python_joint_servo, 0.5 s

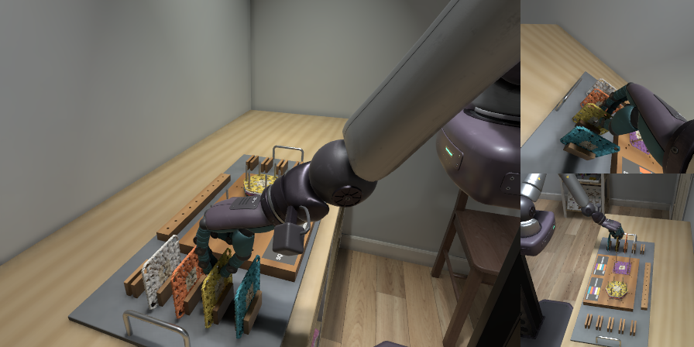R joints -80 62 -37 116 42 -21 24, 456 271 98, 24 0 -97, 97 1 24, 9, tips 15 35 124, 24 59 126, 6 59 126, -10 40 66, -21 39 60. Torso joints 806. Base. Camera 277 588 421, 30 -85 -43, -94 -34 0
arm.servo_j([-1.403, 1.081, -0.648, 2.032, 0.732, -0.365, 0.426])
arm.gripper.move(0.009)
arm.move_thumb(0.015, 0.035, 0.124)
arm.move_index(0.024, 0.059, 0.126)
arm.move_middle(0.006, 0.059, 0.126)
arm.move_ring(-0.010, 0.040, 0.066)
arm.move_little(-0.021, 0.039, 0.060)
torso.move(0.806)
base.move(0.000, 0.000, 0.000)

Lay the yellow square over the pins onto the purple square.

arm.servo_j([-1.420, 1.040, -0.675, 2.050, 0.729, -0.341, 0.407])
arm.gripper.move(0.000)
arm.move_thumb(0.016, 0.046, 0.122)
arm.move_index(0.023, 0.050, 0.124)
arm.move_middle(0.006, 0.052, 0.124)
arm.move_ring(-0.010, 0.040, 0.065)
arm.move_little(-0.022, 0.040, 0.059)
